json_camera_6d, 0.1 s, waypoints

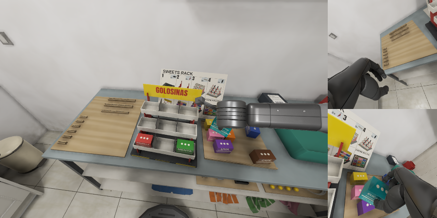R 261 61 518, 13 62 78, 66 -64 40, 28, tips 15 16 124, 16 74 125, 6 45 63, -10 43 56, -22 42 51. L -462 150 309, 0 73 68, 20 67 -72, 18, tips 13 -29 124, 21 -62 125, 4 -62 125, -10 -40 66, -22 -39 60. Base. Camera 611, 0 -73 -68
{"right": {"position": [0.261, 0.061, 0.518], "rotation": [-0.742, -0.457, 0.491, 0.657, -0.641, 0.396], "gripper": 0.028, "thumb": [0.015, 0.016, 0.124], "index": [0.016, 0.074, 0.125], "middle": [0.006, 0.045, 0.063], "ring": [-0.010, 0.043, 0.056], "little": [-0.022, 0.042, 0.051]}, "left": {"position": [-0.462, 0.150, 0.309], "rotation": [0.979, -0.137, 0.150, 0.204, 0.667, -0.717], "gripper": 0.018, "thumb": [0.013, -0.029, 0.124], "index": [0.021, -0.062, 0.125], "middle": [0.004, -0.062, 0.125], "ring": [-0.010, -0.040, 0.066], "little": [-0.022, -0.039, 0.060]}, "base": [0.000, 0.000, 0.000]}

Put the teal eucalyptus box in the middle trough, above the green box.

{"right": {"position": [0.230, 0.053, 0.511], "rotation": [-0.811, -0.399, 0.427, 0.572, -0.690, 0.443], "gripper": 0.013, "thumb": [0.017, 0.040, 0.119], "index": [0.018, 0.051, 0.119], "middle": [0.006, 0.045, 0.063], "ring": [-0.010, 0.042, 0.056], "little": [-0.022, 0.042, 0.051]}, "left": {"position": [-0.461, 0.150, 0.309], "rotation": [0.981, -0.128, 0.145, 0.194, 0.667, -0.719], "gripper": 0.018, "thumb": [0.014, -0.028, 0.124], "index": [0.021, -0.062, 0.125], "middle": [0.006, -0.063, 0.125], "ring": [-0.010, -0.040, 0.067], "little": [-0.021, -0.039, 0.060]}, "base": [0.000, 0.000, 0.000]}
